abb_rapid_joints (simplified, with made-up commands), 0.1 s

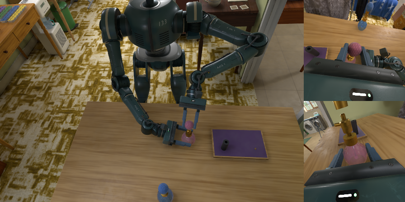R joints 44 -6 -44 46 -75 45 -86, 556 183 41, 16 97 -20, 99 -16 0, 66. L joints 88 55 -100 119 29 -55 -103, 557 178 164, 81 -16 -56, -19 -98 1, 37. Torso joints 363. Base. Camera 1007 136 956, -59 -13 -80, -7 99 -11
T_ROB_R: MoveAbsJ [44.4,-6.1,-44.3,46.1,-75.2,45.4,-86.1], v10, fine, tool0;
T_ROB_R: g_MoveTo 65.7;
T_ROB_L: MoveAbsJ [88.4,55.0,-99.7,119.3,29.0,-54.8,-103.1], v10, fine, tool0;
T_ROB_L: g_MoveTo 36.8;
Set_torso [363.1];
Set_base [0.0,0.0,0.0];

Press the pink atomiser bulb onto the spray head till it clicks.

T_ROB_R: MoveAbsJ [44.6,-6.1,-44.5,46.0,-75.5,45.4,-85.6], v20, fine, tool0;
T_ROB_R: g_MoveTo 55.8;
T_ROB_L: MoveAbsJ [87.9,55.5,-99.9,119.7,28.3,-54.7,-102.8], v30, fine, tool0;
T_ROB_L: g_MoveTo 0.0;
Set_base [-0.1,0.2,0.0];
